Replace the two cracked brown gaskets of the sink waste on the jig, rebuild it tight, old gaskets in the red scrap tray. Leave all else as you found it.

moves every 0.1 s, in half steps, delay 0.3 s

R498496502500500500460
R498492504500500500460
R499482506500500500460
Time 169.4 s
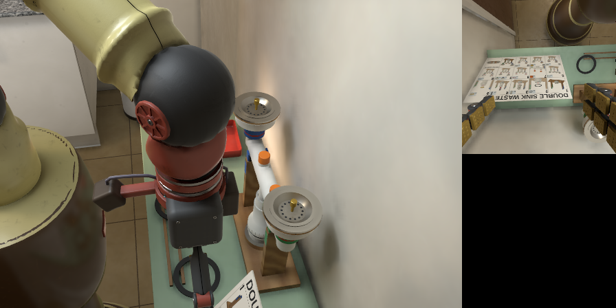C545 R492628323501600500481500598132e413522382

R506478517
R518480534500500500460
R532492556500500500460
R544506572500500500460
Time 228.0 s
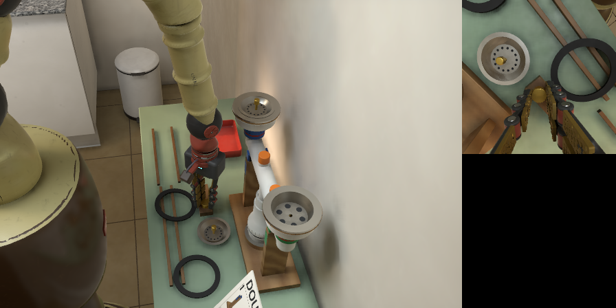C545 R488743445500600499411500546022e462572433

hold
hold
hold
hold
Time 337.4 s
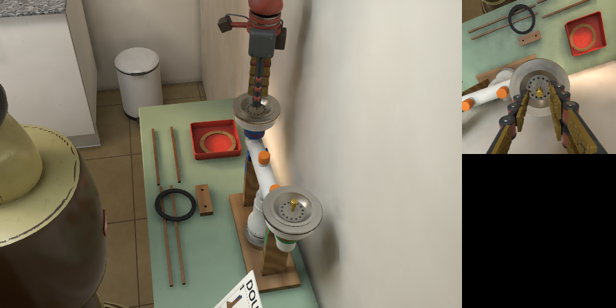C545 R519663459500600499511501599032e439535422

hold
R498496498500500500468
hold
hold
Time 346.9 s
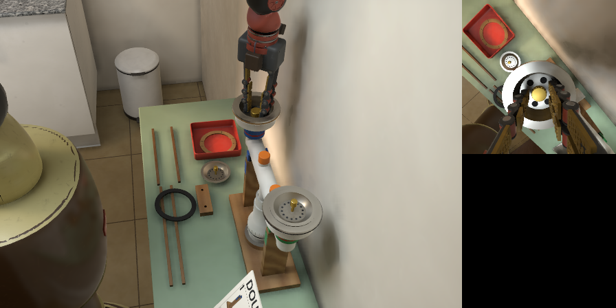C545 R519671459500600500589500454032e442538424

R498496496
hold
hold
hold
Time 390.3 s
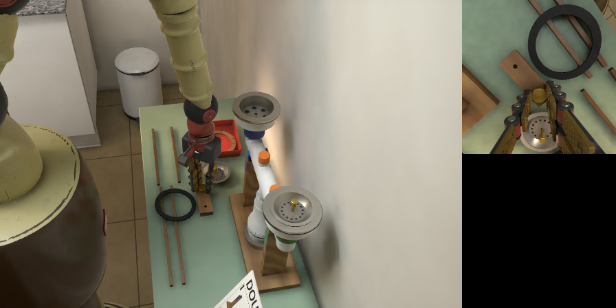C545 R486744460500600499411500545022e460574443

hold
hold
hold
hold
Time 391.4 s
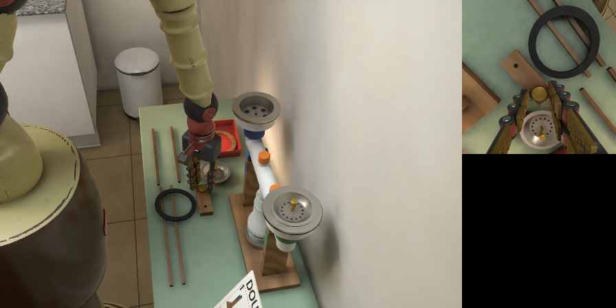C545 R486741460500600500411500545032e459572443

R495390489500518502540
R500390486498522502540
R506392485498524500540
R516392484500526500540
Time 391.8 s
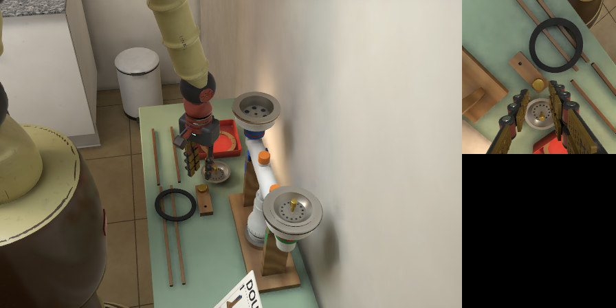C545 R485725459501600500413500549032e451558438

R526394483500526502540
R535396480500526502540
R545398481498528502540
R550402484498528502540
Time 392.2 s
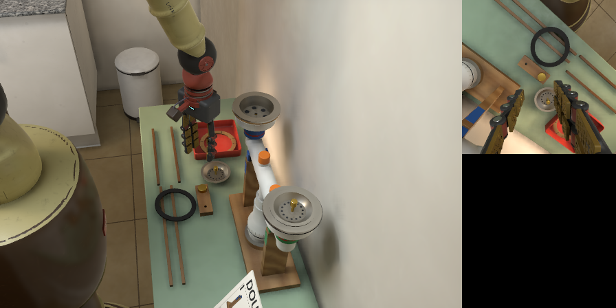C545 R486703457501600500422501563054e439543429

R558406487498528500540
R563410493500528500536
R568414504500528500500
R571420514498526502500
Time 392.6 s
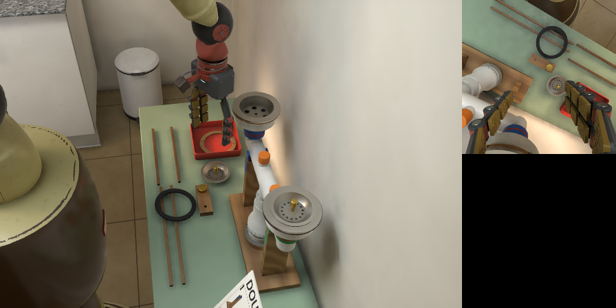C545 R495682453500600500435500576089e432534421

R568434522498524500500
R559454525500520500500
R542482521500514500500
R527504513500508500500
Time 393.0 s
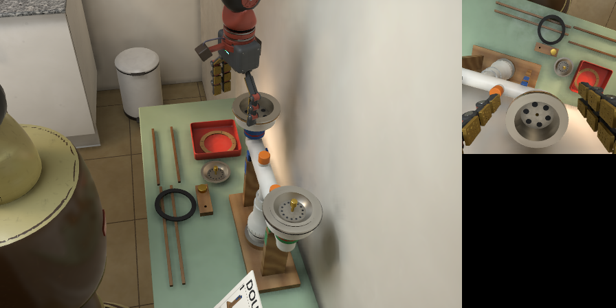C545 R506667454500600500449500586120e433532419

R511520505
R502520500
R496512496
hold
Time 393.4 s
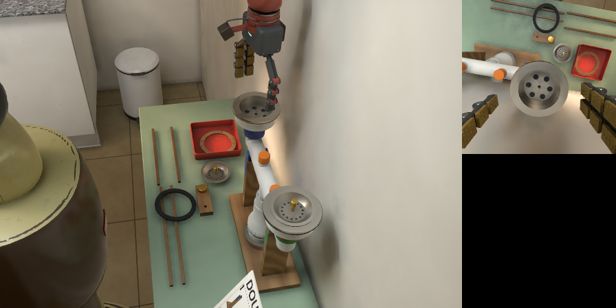C545 R518661459499600500461500592125e438534422

hold
hold
R498506498
R498516498
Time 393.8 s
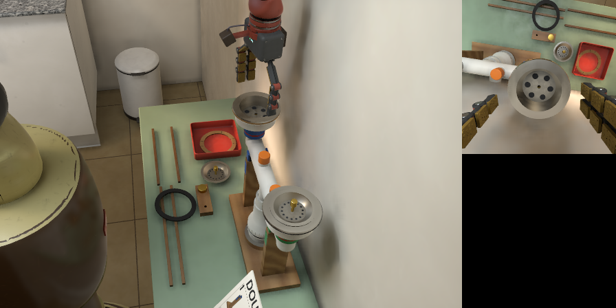C545 R519664459500600500461500592125e439535422

R498528498
R498534498
R498530498
R498520498
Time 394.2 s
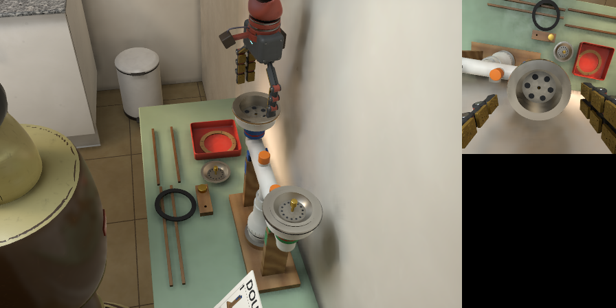C545 R519666459500600500461500592125e440536423

R498506498
hold
hold
R496496496500500500480
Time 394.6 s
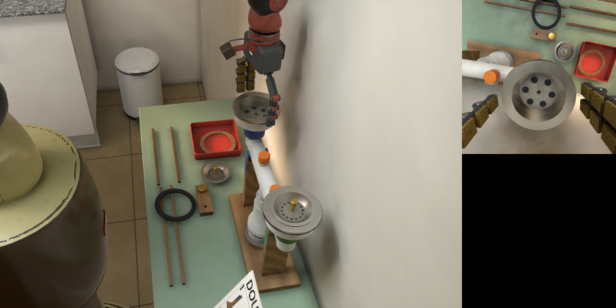C545 R519672459500600500461500592125e443538424

R498498496
hold
hold
hold
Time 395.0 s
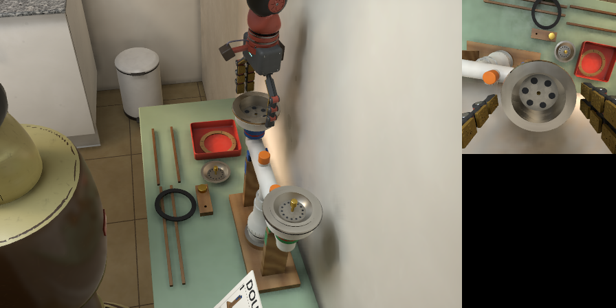C545 R519672459500600500461500592125e443538424

hold
hold
hold
R498496498500500498493
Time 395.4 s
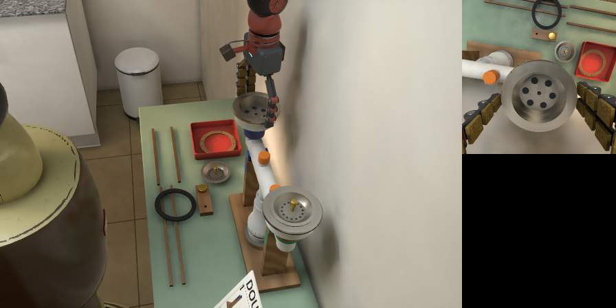C545 R519673459500600500461500592116e443538424

R498496498500500498504
hold
hold
hold
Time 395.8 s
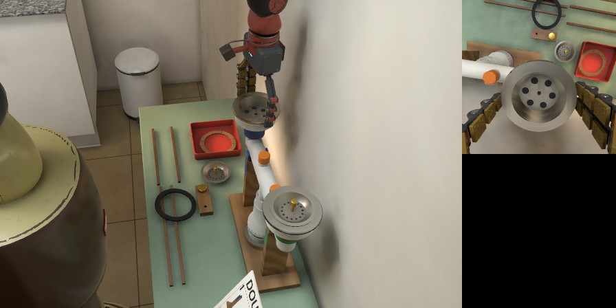C545 R519672459500600500461500592111e443538424

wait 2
R498486498
R496472498
R496446496
R495426491
R488420479
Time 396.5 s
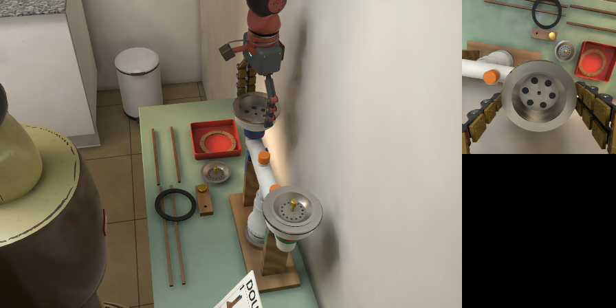C545 R519672459500600500461500592111e443538424

R474432461
R459462437
R449488420
R442520411
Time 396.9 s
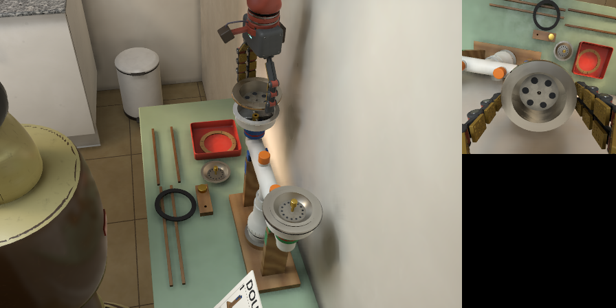C545 R518659458501600500461500592111e436533421

R442540415
R445562423
R452576432
R456588443
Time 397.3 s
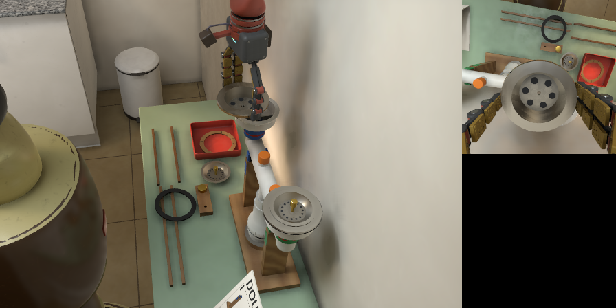C545 R509656443501600500461500592111e426527413

R463594453
R468600464
R471602470500500500500
R477606475
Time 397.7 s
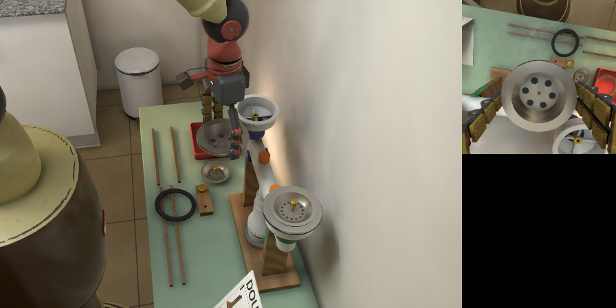C545 R499672429500600500461500592111e426529409

R484608478
R490608483
R494608483
R498608482
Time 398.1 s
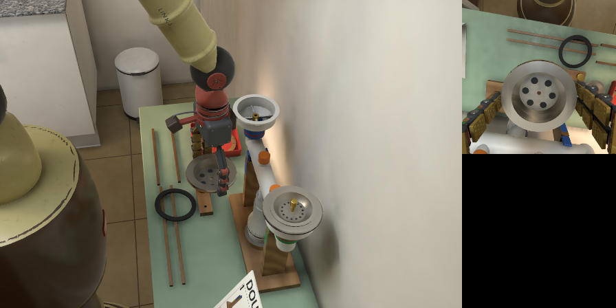C545 R494691424500600500461500592111e437537410

R502610482
R506610485
R505606489
R503592492
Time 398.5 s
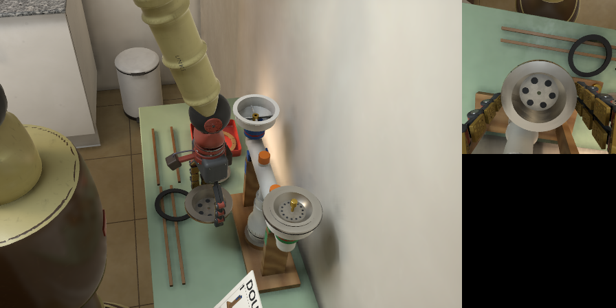C545 R492717420499600500461500592111e453551412

R500574496
R500548498
R498528498500500498513
R498510498
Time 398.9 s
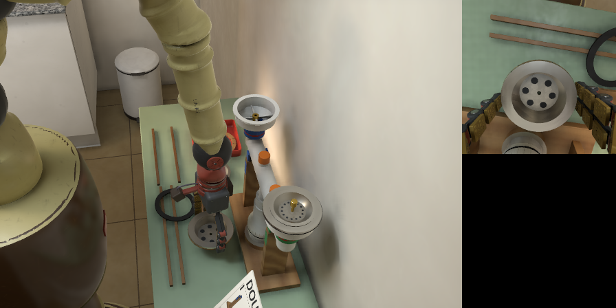C545 R493740417499600500461500592111e466569413

R500502500
hold
hold
hold
